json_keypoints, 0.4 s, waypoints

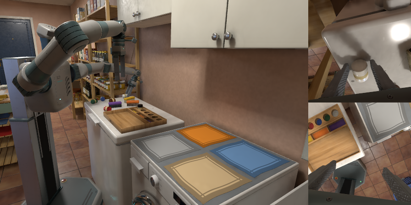R 513 -94 347, 0 0 -100, 0 -100 0, 128. L 367 780 23, -40 -22 -89, 49 -87 0, 58. Base. Camera 771 -1190 505, -6 96 -27, 100 6 0
{"right": {"points": [513.6, -94.1, 467.5, 513.4, -20.3, 347.3, 513.3, -168.3, 347.6]}, "left": {"points": [414.6, 806.5, 129.9, 386.4, 745.5, 23.1, 347.7, 813.6, 23.1]}, "base": [0.0, 0.0, 0.000]}

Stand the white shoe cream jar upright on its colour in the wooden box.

{"right": {"points": [513.3, -94.3, 467.5, 513.2, -20.4, 347.5, 513.2, -168.4, 347.6]}, "left": {"points": [415.0, 806.6, 129.6, 385.0, 748.7, 22.8, 349.8, 810.7, 22.8]}, "base": [0.1, 0.0, 0.000]}
